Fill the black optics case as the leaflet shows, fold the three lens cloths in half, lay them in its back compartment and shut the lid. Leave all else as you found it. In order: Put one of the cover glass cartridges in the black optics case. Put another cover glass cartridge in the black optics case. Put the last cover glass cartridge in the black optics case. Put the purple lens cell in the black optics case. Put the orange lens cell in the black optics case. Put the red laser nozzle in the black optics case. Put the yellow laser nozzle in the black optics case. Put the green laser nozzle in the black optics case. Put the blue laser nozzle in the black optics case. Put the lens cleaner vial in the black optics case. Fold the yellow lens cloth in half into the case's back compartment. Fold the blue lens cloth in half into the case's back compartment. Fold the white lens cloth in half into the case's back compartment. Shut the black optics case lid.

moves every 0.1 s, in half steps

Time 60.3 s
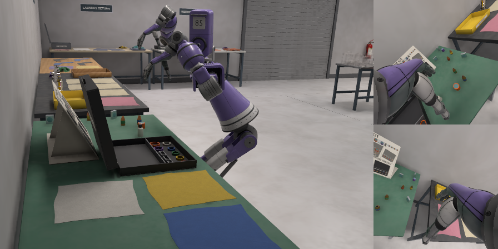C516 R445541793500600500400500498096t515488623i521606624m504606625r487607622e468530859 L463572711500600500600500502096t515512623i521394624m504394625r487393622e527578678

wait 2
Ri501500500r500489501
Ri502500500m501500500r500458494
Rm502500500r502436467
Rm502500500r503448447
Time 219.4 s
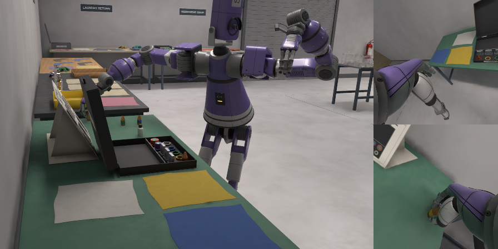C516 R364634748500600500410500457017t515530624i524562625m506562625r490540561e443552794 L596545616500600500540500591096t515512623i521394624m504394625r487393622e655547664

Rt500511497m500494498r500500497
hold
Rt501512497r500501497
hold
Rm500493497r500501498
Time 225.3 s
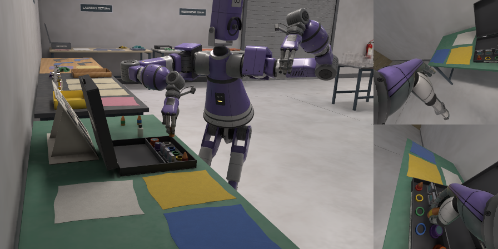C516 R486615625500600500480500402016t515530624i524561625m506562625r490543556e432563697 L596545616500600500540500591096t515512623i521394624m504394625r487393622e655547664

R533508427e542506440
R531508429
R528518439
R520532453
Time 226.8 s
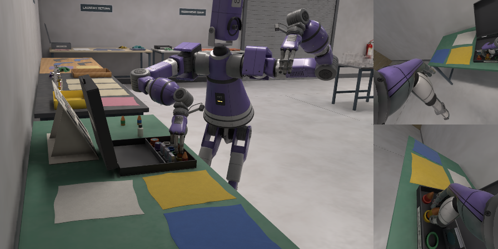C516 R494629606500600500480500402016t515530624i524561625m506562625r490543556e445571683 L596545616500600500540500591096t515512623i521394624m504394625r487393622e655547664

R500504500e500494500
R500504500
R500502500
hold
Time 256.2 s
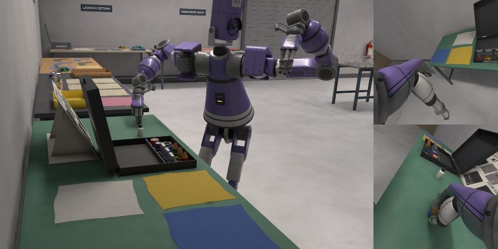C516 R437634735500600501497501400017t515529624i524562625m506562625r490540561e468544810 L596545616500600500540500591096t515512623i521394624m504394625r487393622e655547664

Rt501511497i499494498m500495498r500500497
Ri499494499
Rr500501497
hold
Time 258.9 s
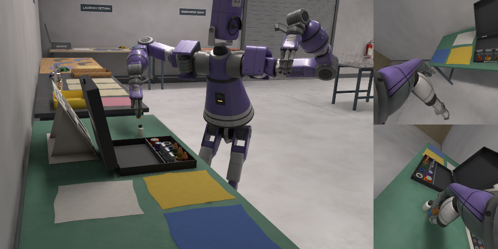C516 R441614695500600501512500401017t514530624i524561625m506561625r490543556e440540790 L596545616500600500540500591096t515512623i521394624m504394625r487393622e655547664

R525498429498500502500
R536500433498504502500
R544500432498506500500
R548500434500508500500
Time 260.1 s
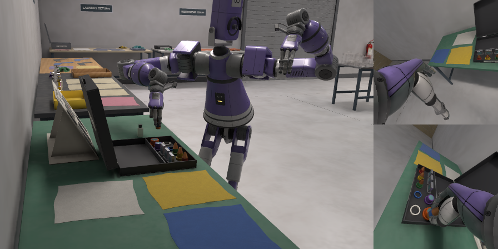C516 R470615653500600500495500400017t514530624i524561625m506561625r490543556e420566738 L596545616500600500540500591096t515512623i521394624m504394625r487393622e655547664

R550502436498512500500
R548504436498512502500
R550508436500510500500
R544516444500510500500
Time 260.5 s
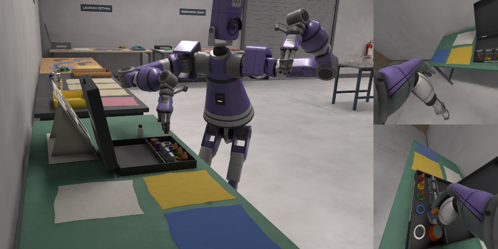C516 R480616640500600500487500401017t514530624i524561625m506561625r490543556e425574716 L596545616500600500540500591096t515512623i521394624m504394625r487393622e655547664

R536528455500508500500e530522439
R525540467500506500500e523522461
R511548482e515524483
R504546494e508524500
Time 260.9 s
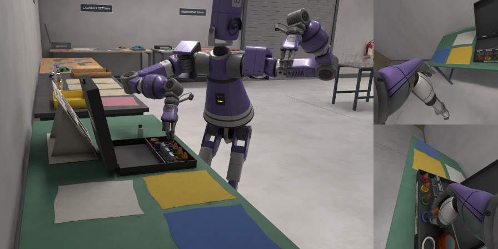C516 R484625634500600501483501401017t514530624i524561625m506561625r490543556e430579707 L596545616500600500540500591096t515512623i521394624m504394625r487393622e655547664

R502536496498500500500e504518504
R502522498
R500510500
hold
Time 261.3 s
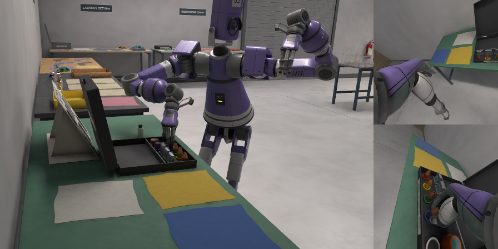C516 R485629633500600500483500401017t514530624i524561625m506561625r490543556e431581708 L596545616500600500540500591096t515512623i521394624m504394625r487393622e655547664

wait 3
R500500500
R500502500
hold
R500502500
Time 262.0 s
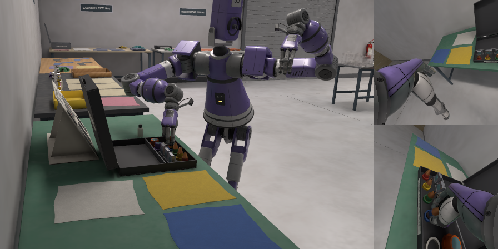C516 R484630633500600500483500401017t514530624i524561625m506561625r490543556e431581708 L596545616500600500540500591096t515512623i521394624m504394625r487393622e655547664

R500502500t503514496
R502502500
hold
R500500500
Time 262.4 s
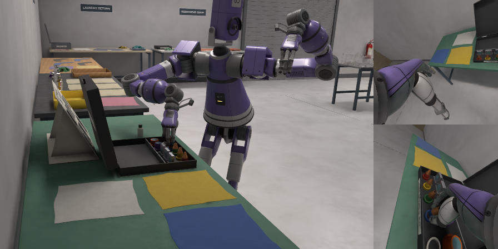C516 R485630633500600500483500401017t516530624i524561625m506561625r490543556e431582708 L596545616500600500540500591096t515512623i521394624m504394625r487393622e655547664

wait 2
R500500500
hold
R500502500
R500506500
R500508500t501514496
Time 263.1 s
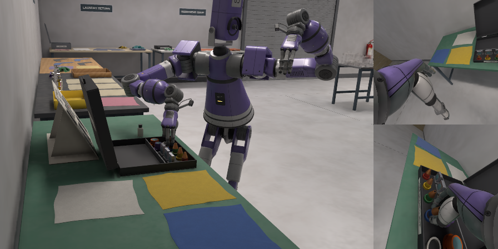C516 R484631633500600500483500401017t516530624i524561625m506561625r490543556e431582708 L596545616500600500540500591096t515512623i521394624m504394625r487393622e655547664

R500508500
R500508500
R500508500
R500508500
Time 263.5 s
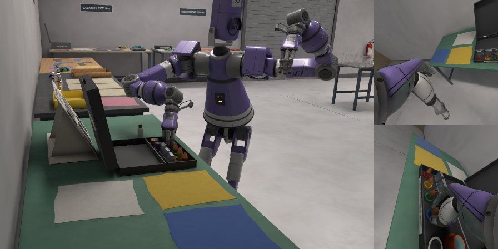C516 R484633633500600500483500401017t515530624i524561625m506561625r490543556e431583708 L596545616500600500540500591096t515512623i521394624m504394625r487393622e655547664

R500508500
R500506500
R500500500
hold
R500500500
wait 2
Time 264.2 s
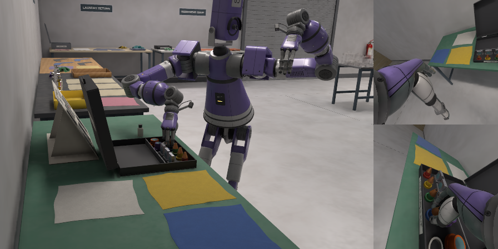C516 R484633633500600500483500401017t515529624i524561625m506561625r490543556e431583708 L596545616500600500540500591096t515512623i521394624m504394625r487393622e655547664

hold
Rt500507498i500496499m500497499
Rt500501500i500500501m500499500
Rt500499500i500501500m500501500
Rt500499500i499502500m500502500
Rt500498500i500502500m500503500
Rt500497500i500503500m500503500
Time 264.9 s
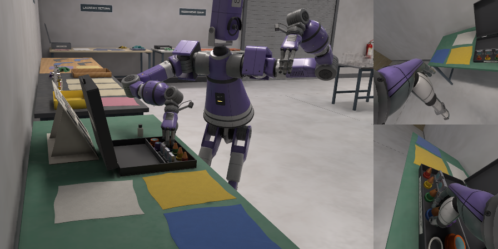C516 R484633633500600500483500401021t515527625i523563626m506563625r490543556e431583708 L596545616500600500540500591096t515512623i521394624m504394625r487393622e655547664

Rt500496500i500505500m500506500r500499504
Rt500498500r500497506
Rr500497507
Ri500502500r500499506
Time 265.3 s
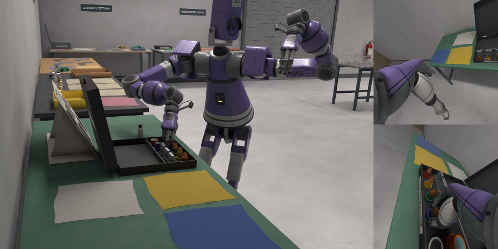C516 R484633633500600500483500401029t515524625i523568626m506569625r490540561e431583708 L596545616500600500540500591096t515512623i521394624m504394625r487393622e655547664

Rr500500504
Rr500500503
hold
Rr500500501
hold
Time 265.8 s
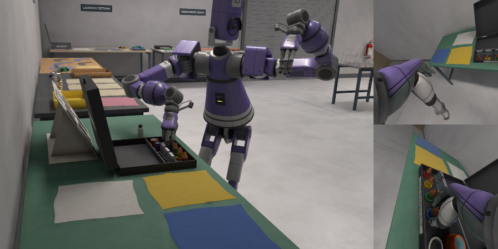C516 R484633633500600500483500401030t515524625i524569626m506569625r490540566e431583708 L596545616500600500540500591096t515512623i521394624m504394625r487393622e655547664

R500494500
R500484500
R500470500
R500456500
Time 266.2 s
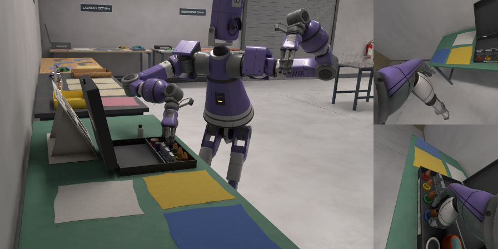C516 R485628633500600500483500401030t515524625i524569626m506569625r490540566e431582708 L596545616500600500540500591096t515512623i521394624m504394625r487393622e655547664

R498446504
R494442508500498500500
R483450519500496500500
R471466533500494500500
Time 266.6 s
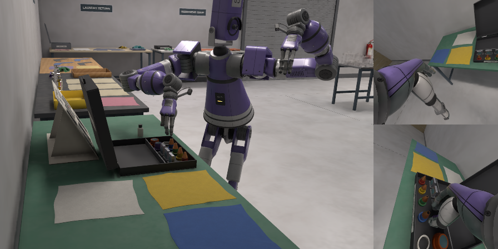C516 R482617636500600500485500401030t515524625i524569626m506569625r490540566e429577709 L596545616500600500540500591096t515512623i521394624m504394625r487393622e655547664

R460482545500492500500
R454494554500488500500e469470579
R452500558502488500500
R450500560502488500500
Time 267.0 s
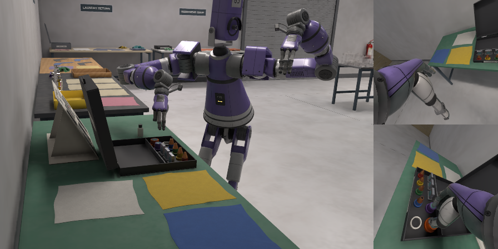C516 R472616648500600500493500400030t515524625i524569626m506569625r490540566e422571725 L596545616500600500540500591096t515512623i521394624m504394625r487393622e655547664

R450500560500488500500
R450500560500488500500
R450502560500488500500
R450502558500488500500
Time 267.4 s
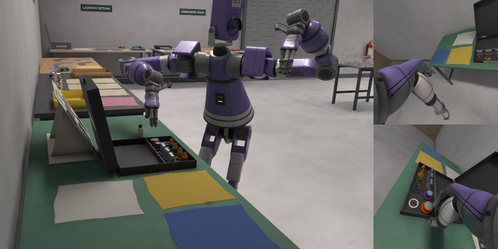C516 R462616661499600499502499400030t515524625i524569626m506569625r490540566e420564746 L596545616500600500540500591096t515512623i521394624m504394625r487393622e655547664

R450500560500490500500
R450500560502490500500
R450500558502488500500
R450502558500488500500
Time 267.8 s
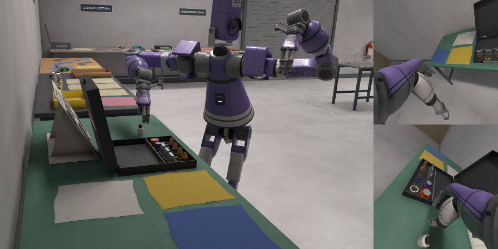C516 R451616673499600500511500401030t515524625i524569626m506569625r490540566e424555765 L596545616500600500540500591096t515512623i521394624m504394625r487393622e655547664

R458506554500490498500
R468516547
R479522537502498500500
R487520526
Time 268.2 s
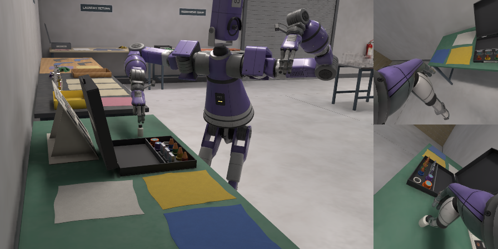C516 R445619682500600500515500401030t515524625i524569626m506569625r490540566e429548776 L596545616500600500540500591096t515512623i521394624m504394625r487393622e655547664

R495514516
hold
hold
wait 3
R498504500t500495500i500505500m500505500
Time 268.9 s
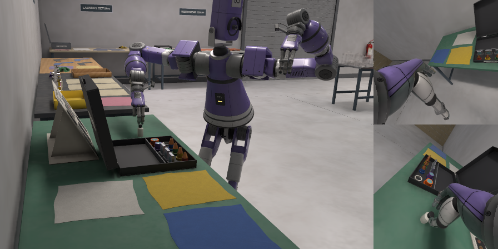C516 R444620684500600500514500401030t515524625i524569626m506569625r490540566e430547777 L596545616500600500540500591096t515512623i521394624m504394625r487393622e655547664

R498508498t500492500i500508500m500508500
R500514498
R500518500
R500522500
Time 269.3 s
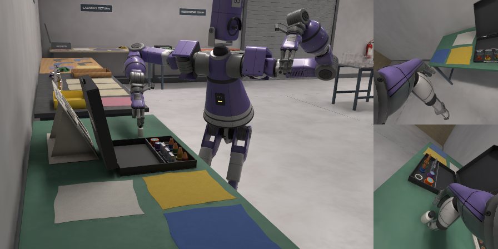C516 R444623684500600500514500401045t515517625i524577626m506577625r490540566e429548776 L596545616500600500540500591096t515512623i521394624m504394625r487393622e655547664

R500524500
R500526500
R500524500
R500522498
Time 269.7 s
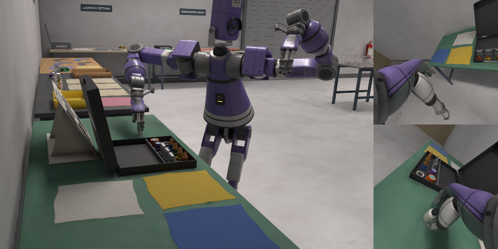C516 R444628684500600500514500401046t515517625i524577626m506577625r490540566e428549774 L596545616500600500540500591096t515512623i521394624m504394625r487393622e655547664

R500518500
R500514500
R500510500
hold
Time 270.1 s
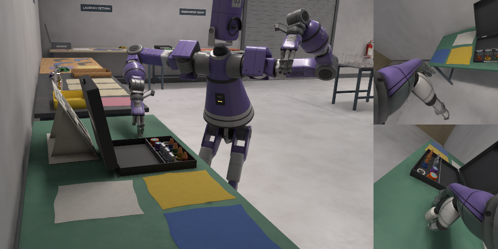C516 R444632684500600500514500401046t515517625i524577626m506577625r490540566e427551773 L596545616500600500540500591096t515512623i521394624m504394625r487393622e655547664

R500502500
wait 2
Rt500504500i500497500m500497500
Rt500507500i500494500m500495500
Rm500495500
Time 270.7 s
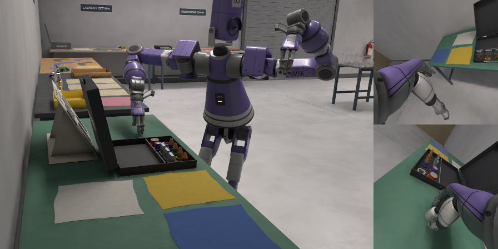C516 R444632684500600500514500401040t515520625i524575626m506575625r490540566e427551773 L596545616500600500540500591096t515512623i521394624m504394625r487393622e655547664

Rt500505500i500494500m500495500
Rt500504500i500494500m500495500
Rt500504500i500494500m500495500
Rt500505500i500494500m500495500
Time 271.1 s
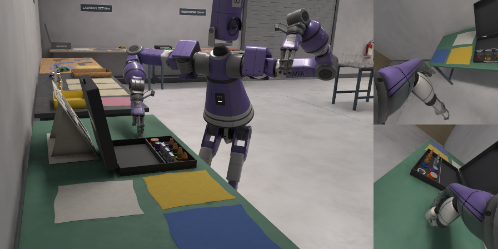C516 R444632684500600500514500401027t515525625i524567626m506569625r490540566e427551773 L596545616500600500540500591096t515512623i521394624m504394625r487393622e655547664

Rt500505500i500494500m500495500
Rt500500499i500496500m500495500
Ri500499500m500495500
Rt501506499i499496499m500499499
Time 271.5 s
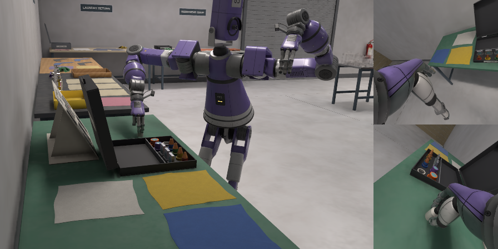C516 R444632684500600500514500401024t515525624i524564626m506564626r490540566e427551773 L596545616500600500540500591096t515512623i521394624m504394625r487393622e655547664

Rt501513497i499494498m500498498r500500498
Rt501517497i499493498m500497498r500500497
Rm500495498
Ri499492497r500500497
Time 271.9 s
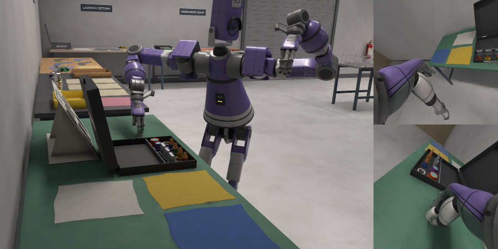C516 R444632684500600500514500401021t514528624i524564626m507564625r490540563e427551773 L596545616500600500540500591096t515512623i521394624m504394625r487393622e655547664

Rt502514496r500500497
Ri499491497m499494498
Rt503514496r500500497
hold
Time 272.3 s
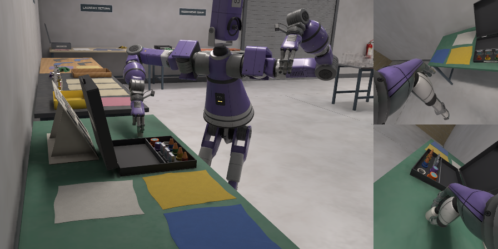C516 R444632684500600500514500401020t514528624i525564626m506564625r490540560e427551773 L596545616500600500540500591096t515512623i521394624m504394625r487393622e655547664

Rt503515496r500501497
hold
hold
Rr500501498
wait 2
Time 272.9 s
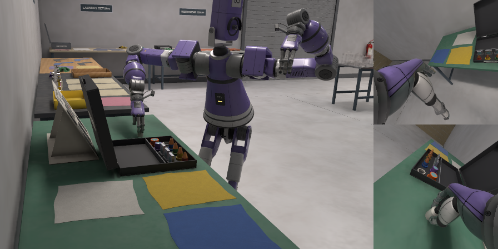C516 R444632684500600500514500401020t515528624i525564626m506564625r490542556e427551773 L596545616500600500540500591096t515512623i521394624m504394625r487393622e655547664

R500490500r500501499
R500478500
R500462500
R502452500e511494518
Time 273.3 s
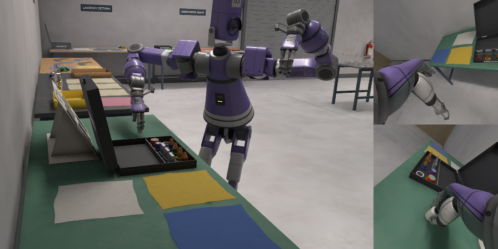C516 R444626684500600500514500401020t515528624i525564626m506564625r490543555e428549774 L596545616500600500540500591096t515512623i521394624m504394625r487393622e655547664

R506448494e506494514
R515452485e500500502
R529466469500502500500
R542484456500504498500
